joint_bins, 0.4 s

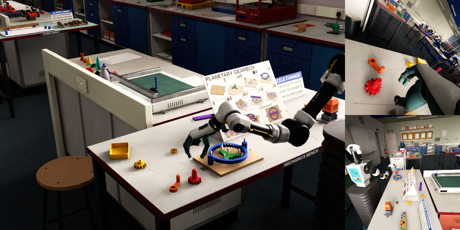R joints 38 1 78 -19 -75 26, 638 -299 91, 13 -6 -99, 87 -46 14, 34, tips 15 23 124, 24 71 125, 6 71 126, -10 41 66, -22 40 59. Torso joints 418. Base. Camera 1330 1030 885, -38 -84 -38, -91 42 -3

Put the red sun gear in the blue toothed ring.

155 119 85 139 127 114 90 128 128 128 128 128 128 128 128 128 128 128 128 128 128 128 128 128 128 128
